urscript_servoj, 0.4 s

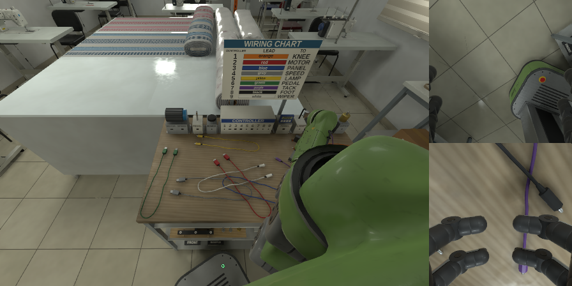R joints 62 -3 75 31 135 128 -37, 299 -610 38, 0 0 -100, -32 95 0, 23, tips 18 -20 131, 18 19 131, -18 19 131, -18 -20 131. L joints 54 -22 65 70 60 -149 119, 300 501 24, 0 0 -100, 38 -93 0, 126, tips 18 74 147, 18 -74 147, -18 -74 147, -18 74 147. Torso joints 710. Base. Head -30 50. Camera 101 -35 703, 56 -33 -76, -50 -87 0
servoj([1.0896, -0.0587, 1.3057, 0.5370, 2.3492, 2.2285, -0.6429]) # right
rq_move(209) # right
set_thumb([0.018, -0.020, 0.131]) # right
set_index([0.018, 0.019, 0.131]) # right
set_middle([-0.018, 0.019, 0.131]) # right
set_ring([-0.018, -0.020, 0.131]) # right
servoj([0.9438, -0.3901, 1.1397, 1.2209, 1.0550, -2.5920, 2.0716]) # left
rq_move(0) # left
set_thumb([0.018, 0.074, 0.147]) # left
set_index([0.018, -0.074, 0.147]) # left
set_middle([-0.018, -0.074, 0.147]) # left
set_ring([-0.018, 0.074, 0.147]) # left
set_torso([0.710])
set_base([0.000, 0.000, 0.0000])
set_head([-0.5238, 0.8680])

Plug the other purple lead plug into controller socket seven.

servoj([1.0951, -0.0538, 1.3015, 0.5342, 2.3531, 2.2269, -0.6467]) # right
rq_move(208) # right
servoj([0.9446, -0.4015, 1.1466, 1.2297, 1.0575, -2.5951, 2.0733]) # left
set_base([0.028, 0.044, 0.0002])
